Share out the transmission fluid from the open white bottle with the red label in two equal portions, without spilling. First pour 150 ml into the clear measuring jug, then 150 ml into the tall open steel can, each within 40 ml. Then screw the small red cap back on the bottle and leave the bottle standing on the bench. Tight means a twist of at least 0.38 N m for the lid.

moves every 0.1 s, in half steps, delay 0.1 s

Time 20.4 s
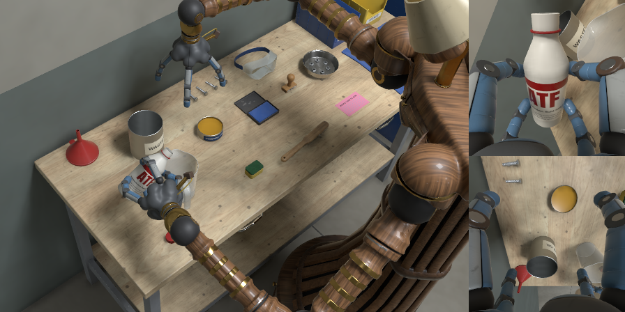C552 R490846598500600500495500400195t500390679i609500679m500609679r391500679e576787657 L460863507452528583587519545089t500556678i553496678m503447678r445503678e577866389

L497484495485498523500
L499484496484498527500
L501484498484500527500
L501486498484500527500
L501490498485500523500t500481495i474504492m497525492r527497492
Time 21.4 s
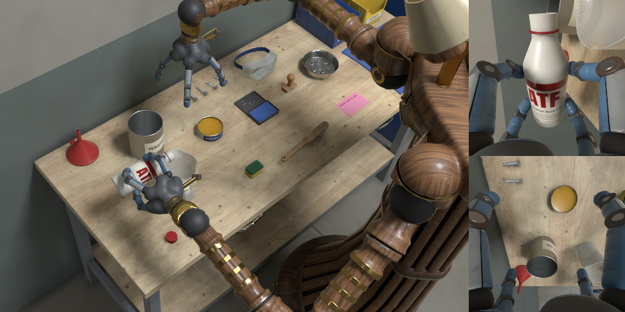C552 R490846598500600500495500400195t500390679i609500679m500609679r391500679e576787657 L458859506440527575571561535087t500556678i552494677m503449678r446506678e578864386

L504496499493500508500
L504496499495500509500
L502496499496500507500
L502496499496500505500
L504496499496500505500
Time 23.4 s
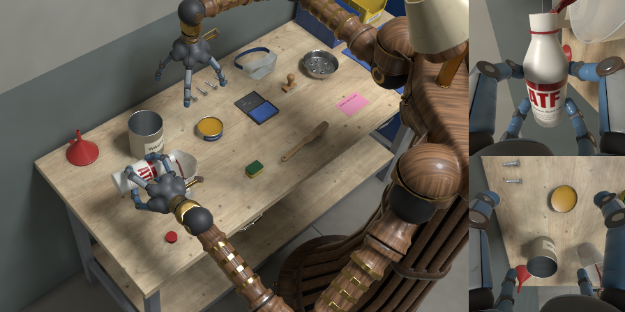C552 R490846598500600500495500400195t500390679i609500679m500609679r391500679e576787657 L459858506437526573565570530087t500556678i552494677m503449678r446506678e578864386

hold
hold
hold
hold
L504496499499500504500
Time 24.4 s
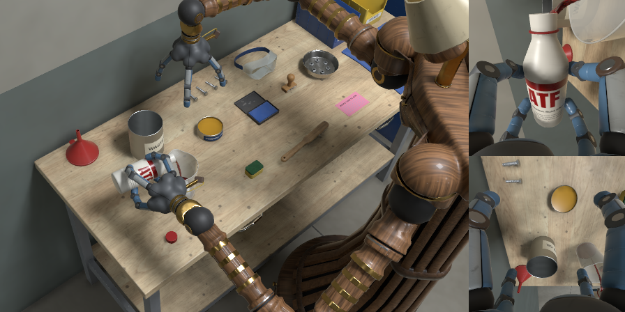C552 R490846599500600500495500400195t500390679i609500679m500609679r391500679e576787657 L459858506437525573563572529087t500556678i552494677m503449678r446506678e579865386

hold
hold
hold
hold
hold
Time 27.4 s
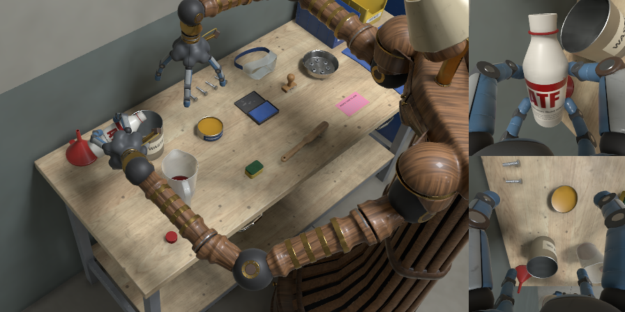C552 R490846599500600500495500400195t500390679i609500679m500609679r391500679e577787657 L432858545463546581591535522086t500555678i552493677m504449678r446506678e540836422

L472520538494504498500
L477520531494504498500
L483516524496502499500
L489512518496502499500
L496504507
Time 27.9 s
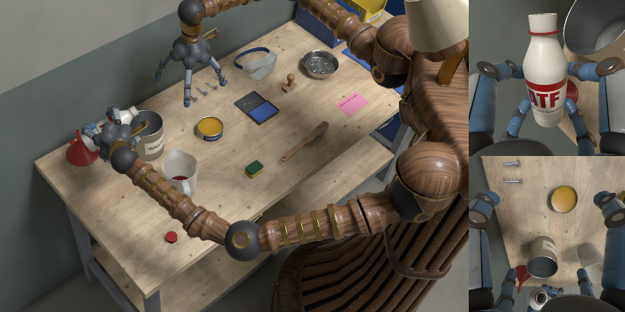C552 R490846599500600500495500400195t500390679i609500679m500609679r391500679e577787657 L425864554468550581593533516086t500555678i552493677m504449678r446506678e535832438

L500498500
hold
hold
hold
hold
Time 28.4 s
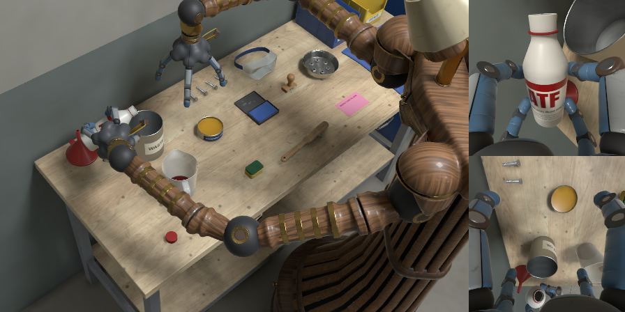C552 R490846599500600500495500400195t500390679i609500679m500609679r391500679e577787657 L425864554468551580593533516086t500555678i552493677m504449678r446506678e535832439

hold
L504496495
hold
hold
hold
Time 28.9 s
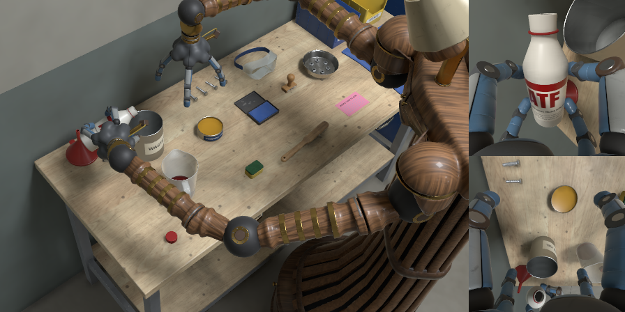C552 R490846599500600500495500400195t500390679i609500679m500609679r391500679e577787657 L425864554468551580593533516086t500555678i552493677m504449678r446506678e535832438

L503494497495500511500
L503492497490500520500
L503490497489502524500
L505492497486502525500
L505492497486500525500
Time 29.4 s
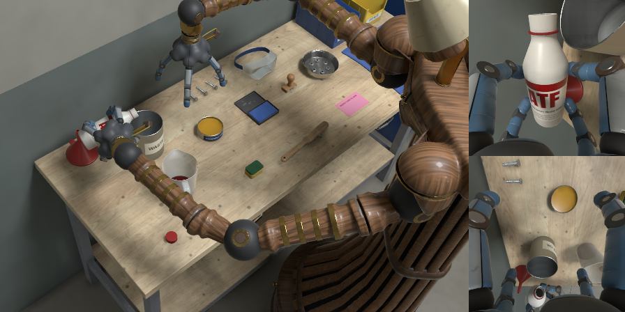C552 R490846599500600500495500400195t500390679i609500679m500609679r391500679e577787657 L424864553460552576586549511086t500555678i552493677m504449678r446506678e535831435

L504490499489500524500
L505492497492500521500
L505494497493500517500
L507492498494500513500
L508492500495500511500
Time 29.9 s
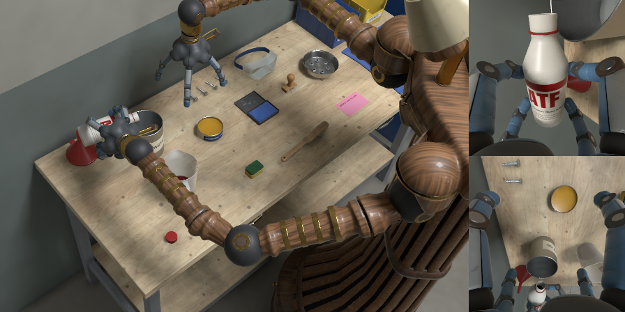C552 R490846599500600500495500400195t500390679i609500679m500609679r391500679e577787657 L424862554451550571576565507086t500555678i552493677m504449678r446506678e535830430

L506492500495500509500
L506490500495500509500
L505488497495500511500
L505488497495500511500
L507490498498500508500
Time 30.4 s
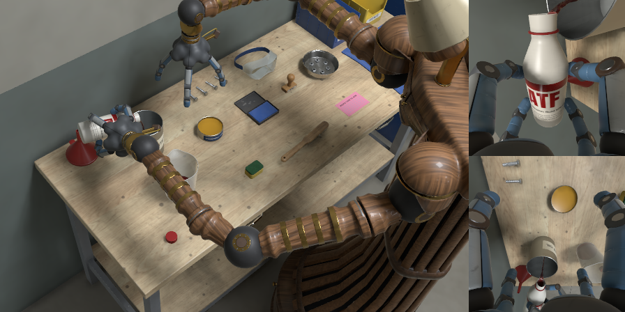C552 R490846599500600500495500400195t500390679i609500679m500609679r391500679e577787657 L425861554446549569569572503086t500555678i552493677m504449678r446506678e535829429

L507494498499500504500
L505496497499500502500
L504494499499500502500
L504494499499500504500
hold
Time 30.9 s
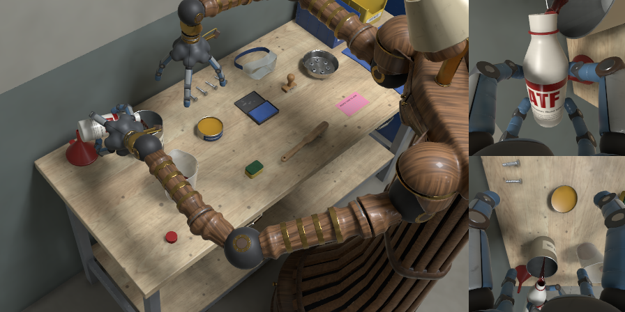C552 R490846599500600500495500400195t500390679i609500679m500609679r391500679e577787657 L425860554445548568567574502086t500555678i552493677m504449678r447506678e535829428

L505496497499500502500
L505494497499500502500
L505494497499500502500
L504496499499500502500
L502496499499500502500
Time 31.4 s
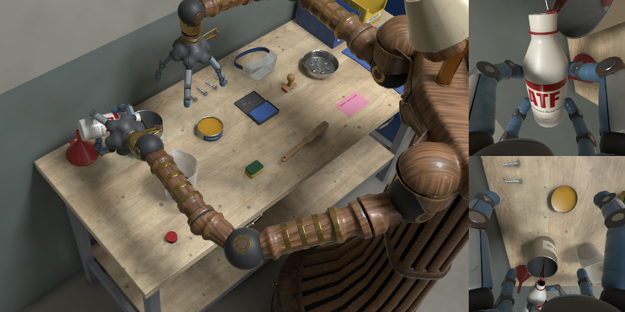C552 R490846599500600500495500400195t500390679i609500679m500609679r391500679e577787657 L425859554444547568566576501086t500555678i552493677m504449678r447506678e535829428

hold
hold
L505496497500500500500
hold
hold
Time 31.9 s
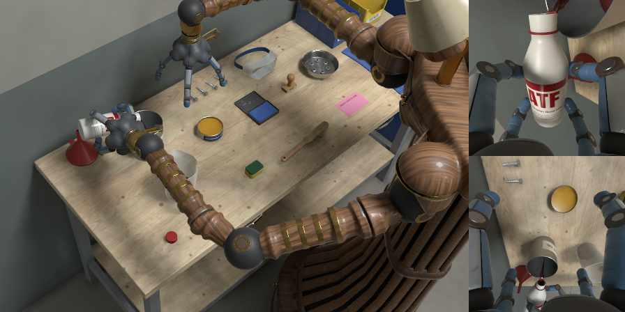C552 R490846599500600500495500400195t500390679i609500679m500609679r391500679e577787657 L425859554444548568565576501086t500555678i552493677m504449678r447506678e535829428

hold
hold
hold
hold
Rt500502500i498500500m500498500r502500500
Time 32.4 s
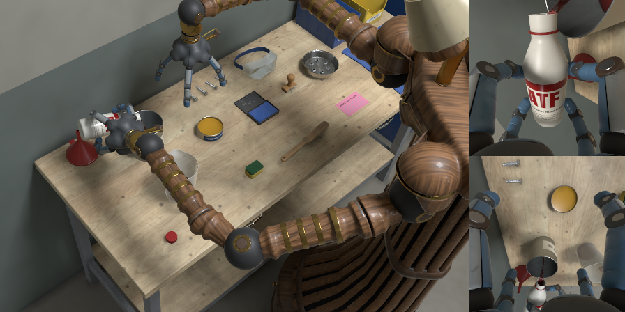C552 R490846599500600500495500400195t500390679i609500679m500609679r391500679e577787657 L425859554444548568565576501086t500555678i552493677m504449678r447506678e535829428

Rt500508500i492500500m500492500r508500500
Rt500512500i488500500m500488500r512500500
Rt500511500i489500500m500489500r511500500
Rt500508500i489500500m500489500r511500500
Rt500505500i489500500m500489500r511500500
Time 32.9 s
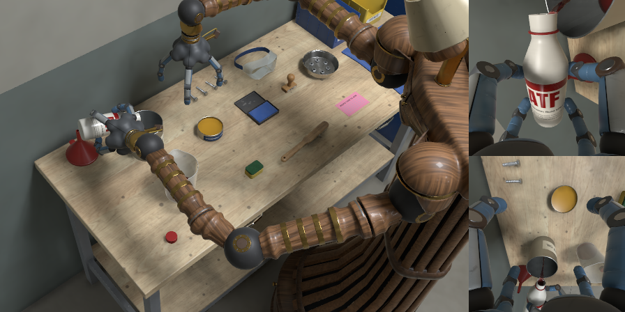C552 R490846599500600500495500400171t500405679i595500679m500595679r405500679e577787657 L425859554444548568565576501086t500555678i552493677m504449678r447506678e535829428

Rt500505500i489500500m500489500r511500500
Rt500506500i489500500m500489500r511500500
Rt500507500i489500500m500489500r511500500
Rt500508500i489500500m500489500r511500500
Rt500509500i489500500m500489500r511500500
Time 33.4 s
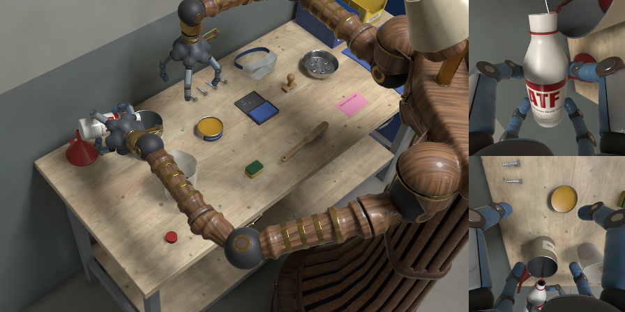C552 R490846599500600500495500400144t500414679i578500679m500578679r422500679e577787657 L425859554444548568565576501086t500555678i552493677m504449678r447506678e535829428

Rt500509500i489500500m500489500r511500500
Rt500509500i488500500m500488500r512500500
Rt500509500i488500500m500488500r512500500
Rt500509500i488500500m500488500r512500500
Rt500511500i487500500m500487500r513500500
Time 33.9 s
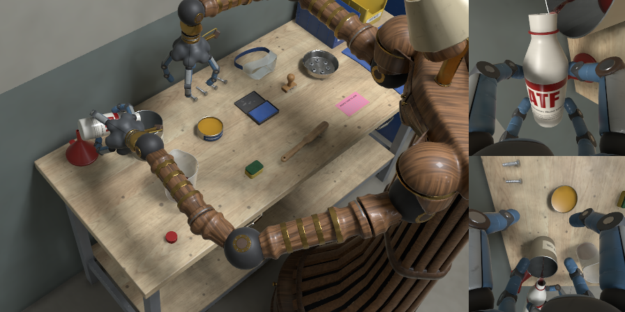C552 R490846599500600500495500400112t500429679i561500679m500561679r439500679e577787657 L425859554444548568565576501086t500555678i552493677m504449678r447506678e535829428

Rt500512500i487500500m500487500r513500500
Rt500512500i487500500m500487500r513500500
Rt500513500i493500500m500493500r507500500
Rt500513500i494500500m500494500r506500500
Rt500513500i495500500m500495500r505500500
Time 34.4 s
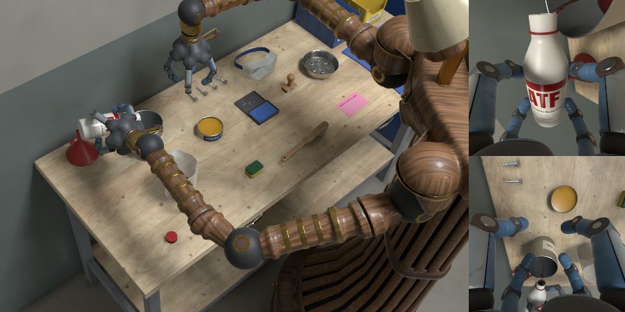C552 R490846599500600500495500400077t500449679i545500679m500545679r455500679e577787657 L425859554444548568565576501086t500555678i552493677m504449678r447506678e535829428

Rt500503499i493500498m500493498r507500498
Rt500509496i484500494m500484494r516500494
Rt500502500i499500500m500499500r501500500
Rt500509498i493500498m500493498r507500498
Rt500512497i488500495m500488495r512500495
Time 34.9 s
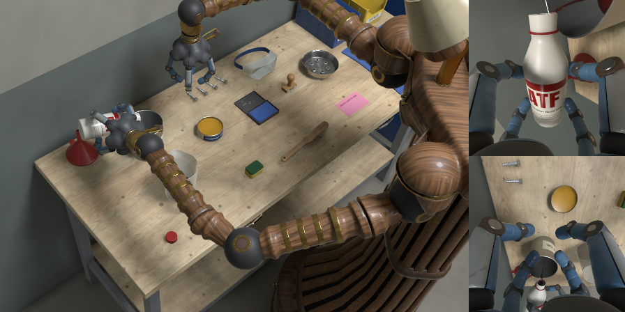C552 R490846599500600500495500400058t500459678i536500677m500536677r464500677e577787657 L425859554444548568565576501086t500555678i552493677m504449678r447506678e535829428

Rt500499501i506500502m500506502r494500502
hold
hold
L503498497
hold
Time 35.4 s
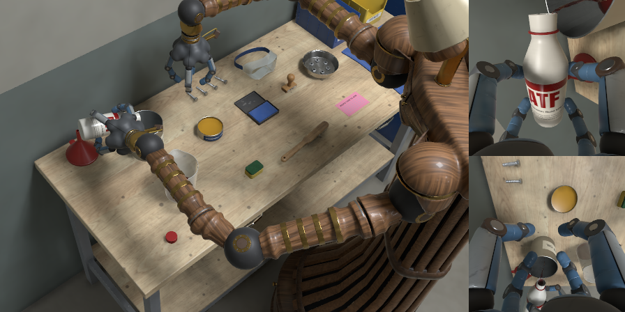C552 R490846599500600500495500400063t500458679i541500679m500541679r459500679e577787657 L425859554444548568565576501086t500555678i552493677m504449678r447506678e535829428

L503502497502500494500
L501506496505500489500
L497508495509500484500
L497510495512500479500
L497508495513500477500
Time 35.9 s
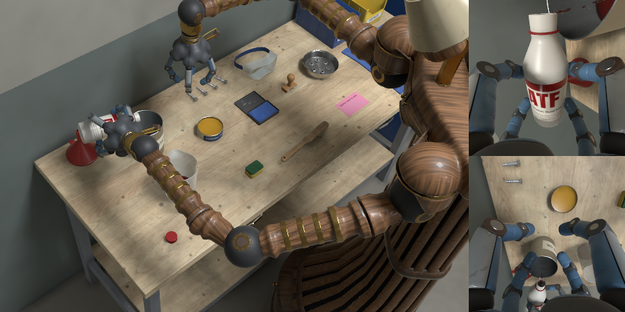C552 R490846599500600500495500400064t500458679i542500679m500542679r458500679e577787657 L425862554450550571574567505086t500555678i552493677m504449678r447506678e535829430

L499506496514500475500
L501504496514500473500
L503502497514500473500
L505500497514500473500
L506500500513500477500
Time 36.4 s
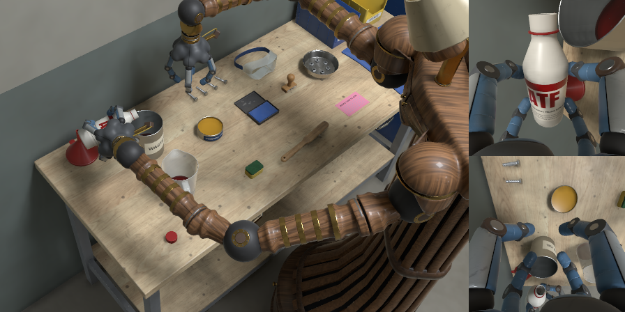C552 R490846599500600500495500400064t500458679i542500679m500542679r458500679e577787657 L425864554463551578589544513086t500555678i552493677m504449678r447506678e535830435

L504498499509500484500
L507496496505500491500
L532486491504500493500
L557472483507498490500
L575462478510496486500
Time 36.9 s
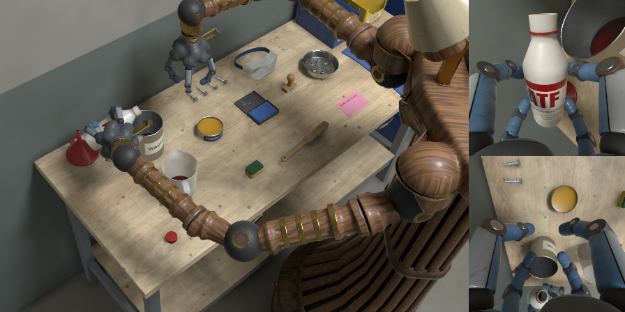C552 R490847599500600500495500400064t500458679i542500679m500542679r458500679e577787657 L431861553469550581593532516086t500555678i552493677m504449678r447506678e536832431

L588460478511498482500
L594460477512498481500e526526441
L594460477512498479500e529526444
L596462478514498479500e529522444
L597464476515500477500
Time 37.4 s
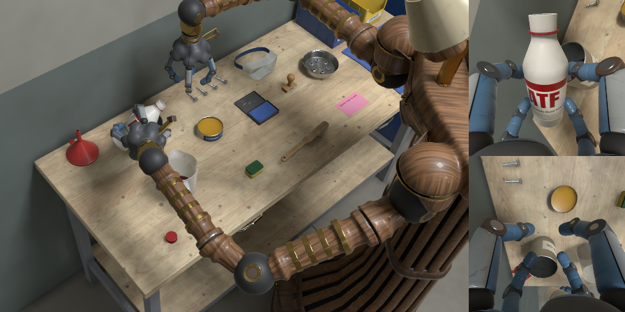C552 R490846599500600500495500400064t500458679i542500679m500542679r458500679e577787657 L456851547474546585596512523086t500555678i552493677m504449678r447506678e544837410

L598466476515500475500
L597466476515498475500
L598470476517498476500
L600474477518498474500
L600480477519498472500
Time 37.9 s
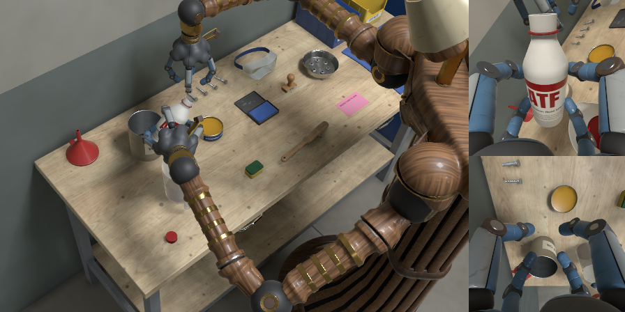C552 R490846599500600500495500400064t500458679i542500679m500542679r458500679e576787657 L482843541480537591595486527086t500555678i552493677m504449678r447506678e555845396

R501498496 L598486476519498472500
R500498477500492500500 L596494478519498470500
R500498456500484500500 L592504479519496470500
R498498435502478501500 L585516481519496470500
R496496420502472501500e457498461 L578524481519498470500
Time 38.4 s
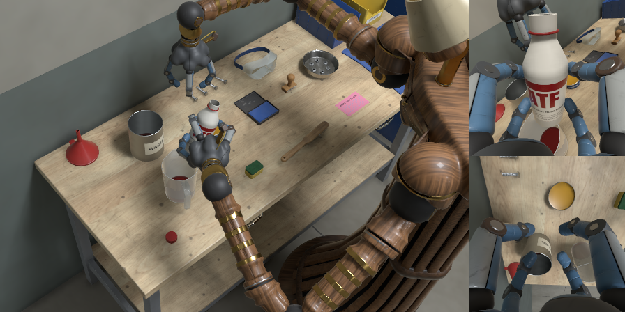C552 R489846590500600500505500400064t500458679i542500679m500542679r458500679e572787653 L508843536484526595586456526086t500555678i552493677m504449678r447506678e574860387

R494494405500468500500e448498450 L572538481519498470500
R495494396500466500500e444498442 L567552484519496472500
R494496392500464500500e444496436 L560568488515498477500
R494496392500464500500e445500432 L553578490508500486500
R494496392499464502500e447504431 L540582493504500493500
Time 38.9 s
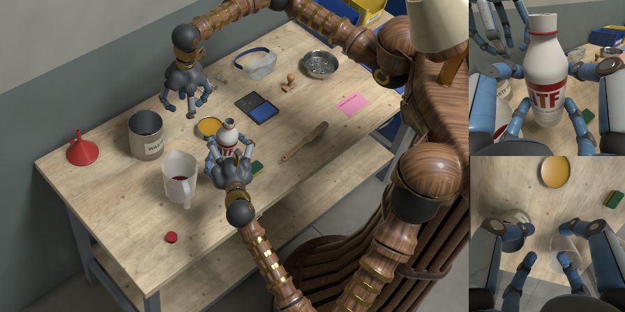C552 R487846562501600501538500407064t500458679i542500679m500542679r458500679e558786638 L524858532486514598573435520086t500555678i552493677m504449678r447506678e600880388

R494496392498464501500e452502430 L526580495
R496498393498464499500e450502421 L518574497
R496500393500464500500e453504418 L513566498
R493502394499464502500e459506419 L509558498
R495506396499464502500e463508419 L506552500
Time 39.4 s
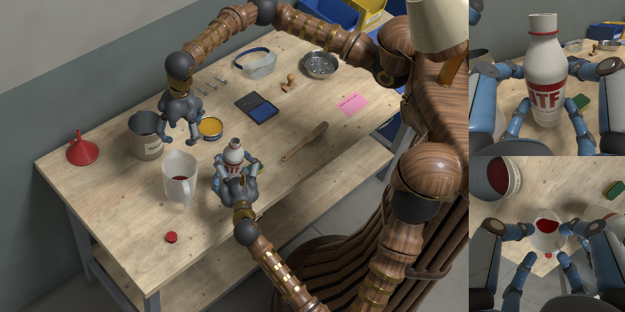C552 R485846532501600500567500426064t500458679i542500679m500542679r458500679e545786617 L529878531486513598572434520086t500555678i552493677m504449678r447506678e613887391

R495508401499464502500e466508417 L504540501
R497512403499464502500e470508416 L504534501
R496518407498462501500e474512417 L504526501
R497524412498462501500e479516423 L502518499
R497528418499464502500 L504508501e500504506
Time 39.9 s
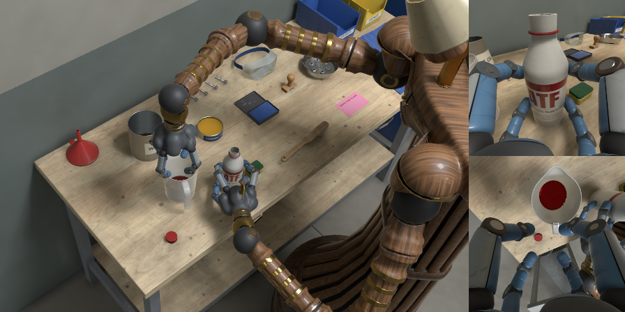C552 R483850505501600500589499455064t500458679i542500679m500542679r458500679e537788594 L529887530486514598572434520086t500555678i552493677m504449678r447506678e617889393

R497534424499464502500
R497540432498464501500
R497544439498464501500e493522440 Lt500482495i475510492m494524492
R500554448499464502500 Li476512493m492524492r523491493
R500556456499464502500
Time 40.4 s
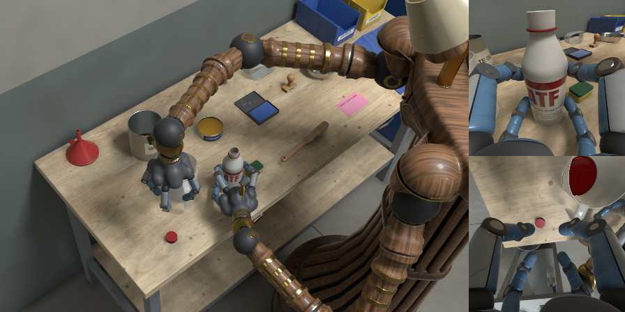C552 R482863486501600501599499488064t500458679i542500679m500542679r458500679e535795576 L529887531486514598572434520082t500552678i550490677m506450677r449508677e617889393

R499560466498466501500
R500562477499470502500 Li476513493r523490492
R502558486499474502500e502528480
R502550492498478501500
R502530499499486502500 Li475514492m491524492r523489492
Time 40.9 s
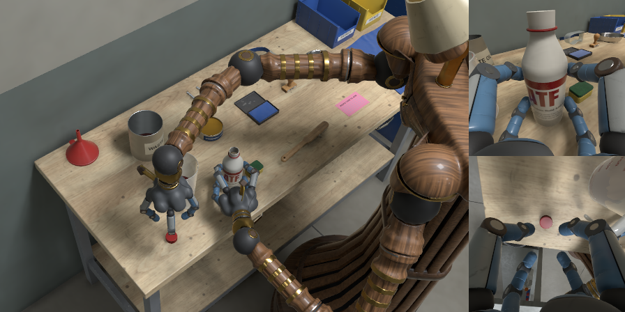C552 R481879480501600501599499516064t500458679i542500679m500542679r458500679e535803569 L529887531486514598572434520083t500553678i551490677m506451677r449507677e617889393

hold
hold
L502498501i476515492r523487492
hold
R502498501
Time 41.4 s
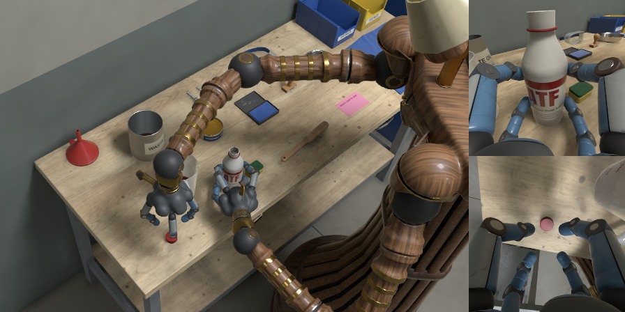C552 R481880480500600501598500519064t500458679i542500679m500542679r458500679e535804569 L529887530486514598572434520083t500553678i551490677m506450677r449507678e617889393

L501498504i476516492m490524492
L502500507
L503500505
Li476517492m489524492r523486492
hold
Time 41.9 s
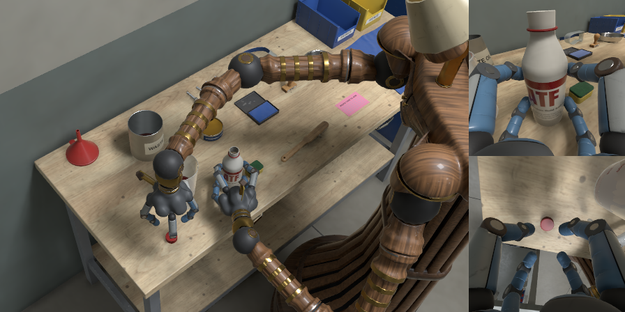C552 R481880479500600501598500519064t500458679i542500679m500542679r458500679e535804569 L529888531486514598572434520083t500553678i551491677m506450677r449507678e617889393

hold
R503518503t500504500i495500500m500495500r505500500 Li476518492r523485492
R503540503t500505500
R504554501t500505500i495500500m500495500r505500500
R502560501t500503499i495500498m500495498r505500498e506532493 Li475519492m488524492r523484492
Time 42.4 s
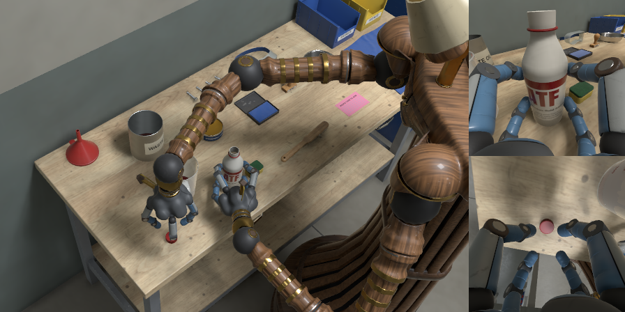C552 R481888479500600501598499518055t500463679i537500679m500537679r463500679e535808568 L529888531486514598572434520083t500553678i551491677m506450677r449507678e617889393

R504558501t500508497i487500495m500487495r513500495e505528491
R503552503t500501500i499500500m500499500r501500500e505528491
R503542503e505528491
R501534502i506500503m500506503r494500503e505524491 Li475520492m487523492r523483492
R504526501498500501500i503500501m500503501r497500501e503516497
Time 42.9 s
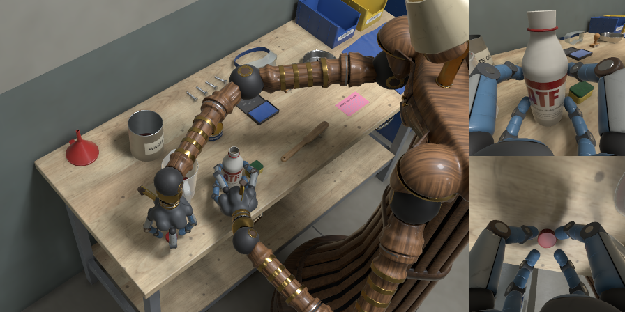C552 R481902479500600501598499519050t500465678i534500679m500534679r466500679e536815566 L529887531486514598572434520083t500553678i551491677m506450677r449507678e617889393

R504518501
R501508502
hold
Li475521492m486523492
hold
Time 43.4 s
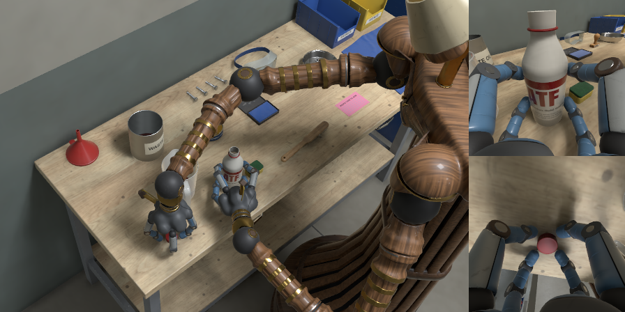C552 R481905479500600500598500519051t500465679i535500679m500535679r465500679e537817567 L529887531486514598572434520083t500553678i551491677m506450677r449507678e616890393

hold
Li475522491m485523492r523482492
R504496501
R505496504
hold
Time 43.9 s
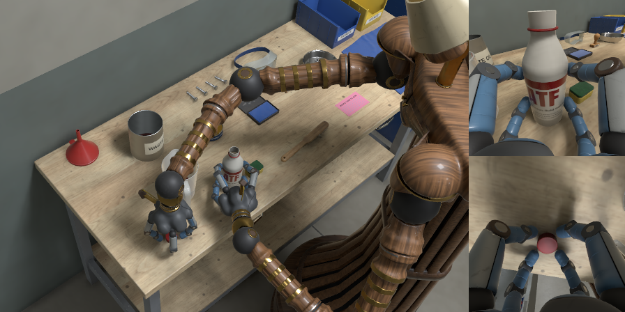C552 R481904480500600500598500519051t500465679i535500679m500535679r465500679e537816567 L529888531486514598572434520083t500553678i551491677m506450677r449507678e616890393

hold
Lt501482495i475523491m484523492r523481492
hold
Rt500504500i495500500m500495500r505500500
hold
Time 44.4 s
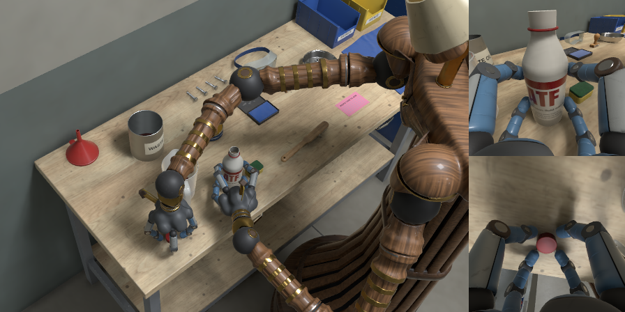C552 R481904480500600500598500519050t500465679i535500679m500535679r465500679e537816567 L529888531486514598572434520083t500553678i551491678m506450677r449506678e616890393

Rt500504500i495500500m500495500r505500500
Rt500504500i495500500m500495500r505500500 Lm483523492r523480492
Rt500504500i495500500m500495500r505500500
Rt500504500i495500500m500495500r505500500
Rt500504500i495500500m500494500r506500500
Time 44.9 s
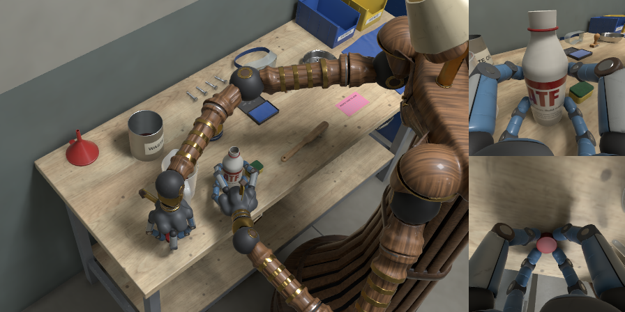C552 R481904480500600500598500519036t500472679i527500679m500527679r473500679e537816567 L529888531486514598572434520083t500553678i551491678m506450677r449506678e616890393

Rt500502500i499500499m500499499r501500499
Rt500507496i487500493m500487493r513500493 Lt501482494m482523491
Rt500516491i475500486m500476486r525500486
Rt500522487i467500480m500467480r533500480
Rm500469481
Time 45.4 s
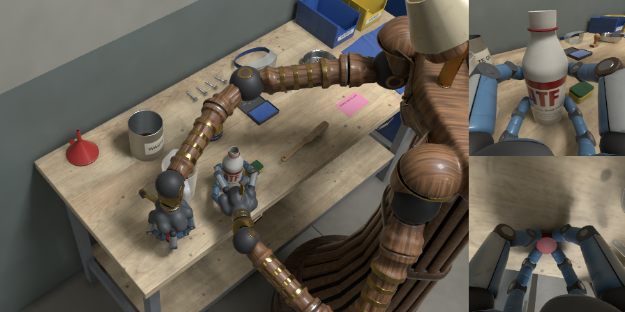C552 R481905480500600500598500519031t500474678i525500678m500525678r475500678e537816567 L529888531486514598572434520083t500553678i551491677m506450677r449506678e616890393

R504484501
R504464501
R503442503 Lt501482494m481523491
R504426507500498500500e493462504
R508414509500494500500e492454506
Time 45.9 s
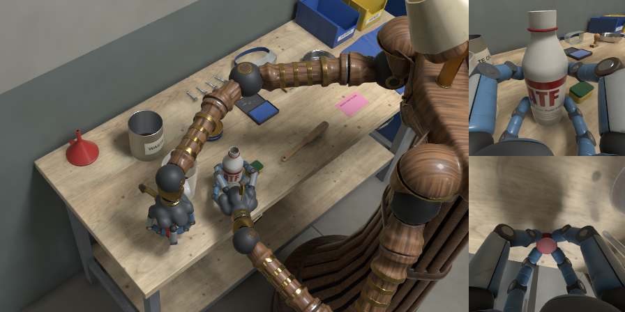C552 R482893480500600500598500519030t500474678i525500678m500524678r475499678e536811570 L529888531486514598572434520083t500553678i551491677m506450677r449506678e617890393

R511402512500490500500e493452510
R516398517501484498500e498450522
R520400525501480498500e499450527
R527402529501478498500e501452534
R534406539501476498500e501456538
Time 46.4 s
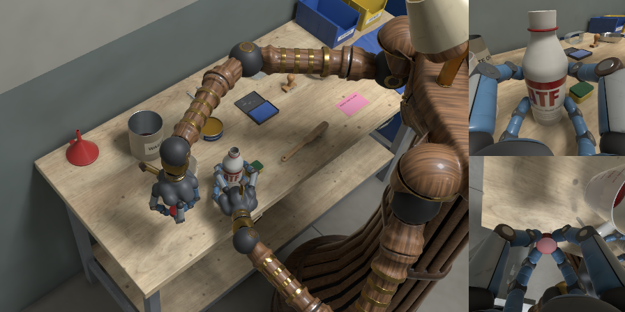C552 R486866485499600500594501534030t500475678i525500678m500524678r475499678e535796578 L529888531486514598572434520083t500553678i551491677m506450677r449506678e617889393

R542414548501474498500e506462552
R550426558501474498500e509464561
R558442567501472498500
R564456573501472498500i469499481r531502481
R568468576501472498500
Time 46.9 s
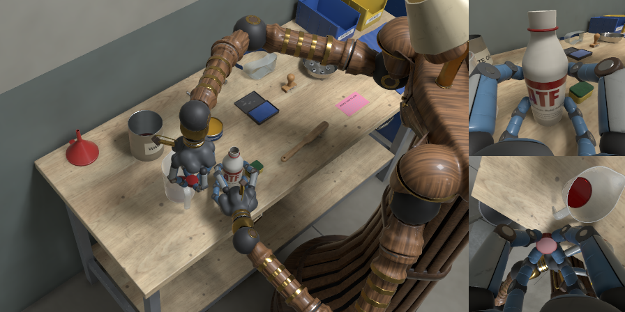C552 R500848501498600499582502557030t500475678i525500678m500524678r475500678e538787598 L529887531486514598572434520083t500553678i551491677m506450677r449506678e616890393

R570482581501474496500e525496580
R571494579501476496500e530500584
R566502575501478496500e530508575
R560508567501482496500e529514565
R554508559501484498500e529514558
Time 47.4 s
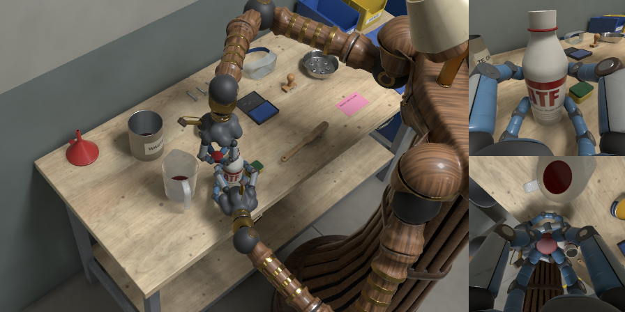C552 R518846521499600500568501573030t500475678i525500678m500524678r475500678e547788621 L529887531486514598572434520083t500553678i551491677m506450677r449506678e617890393

R548510551501486498500e528514554
R542510543501488498500
R533510537501490496500
R527508529501494498500
R518504518501496498500
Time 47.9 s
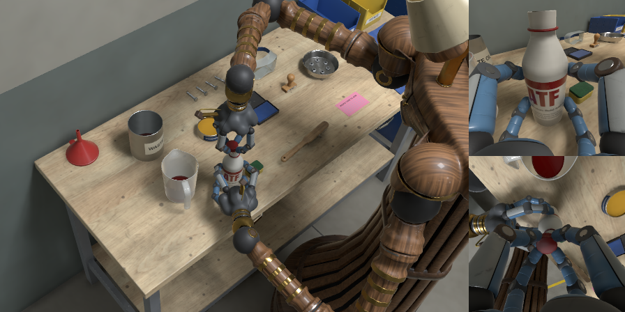C552 R528849532499600500560501580030t500475678i525500678m501524678r475500678e554791633 L529888531486514598572434520083t500553678i551491677m506450677r449506678e617889393

R508502507
R504500501
Ri469499481m498470482
hold
hold
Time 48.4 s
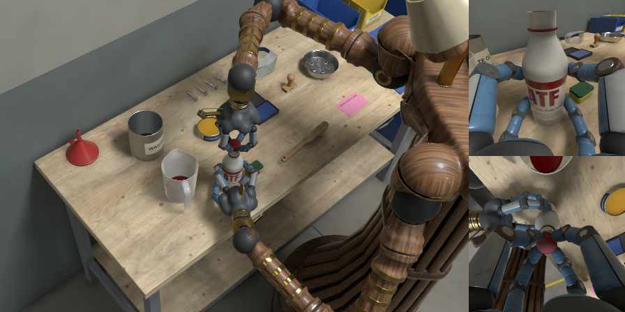C552 R528850533500600500559500581030t500475678i525500678m500524678r475500678e554791633 L529888531486514598572434520083t500553678i551491677m506450677r449506678e617890393

Lt501482494m480523491
Lt501482494
R502498499 Lt501482494
Lt501482494
Lt501482494
